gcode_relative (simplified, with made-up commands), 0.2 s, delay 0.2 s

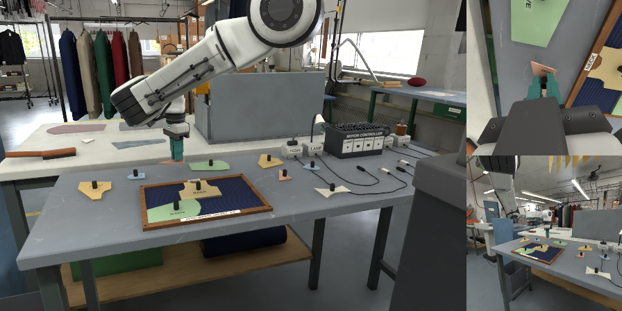R 868 101 927, 1 0 -100, -95 -32 -1, 13. Base. Camera -170 281 1295, 88 -33 -33, -35 -94 1

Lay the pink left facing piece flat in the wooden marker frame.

G91 G1 X-29.2 Y-35.0 Z0.4 A-0.1 B0.0 C20.3 S0.0
